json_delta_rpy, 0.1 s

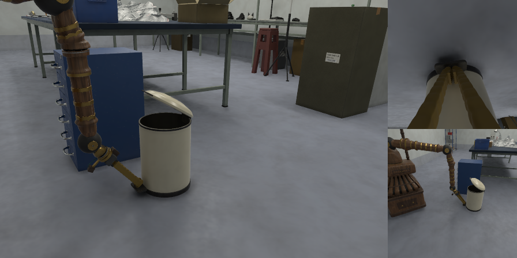R 525 815 64, 42 45 -79, -73 68 0, 0. Camera 1044 -331 809, -20 91 -36, 98 22 2

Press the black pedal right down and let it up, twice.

{"arm": {"position": {"x": -0.3, "y": 0.3, "z": 2.3}}}
